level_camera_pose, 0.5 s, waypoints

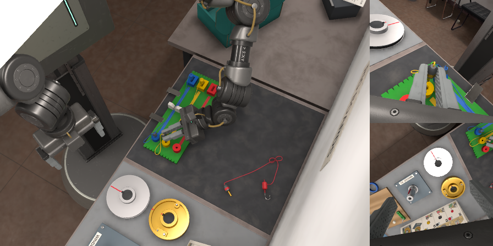R -280 772 322, 0 100 0, 75 0 66, 110. L -109 1081 489, -87 47 -16, -18 0 98, 13. Base. Camera 1166, -4 90 44, 100 5 0
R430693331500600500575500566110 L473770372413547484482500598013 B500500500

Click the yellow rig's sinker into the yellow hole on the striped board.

L473778373413547484482500598000
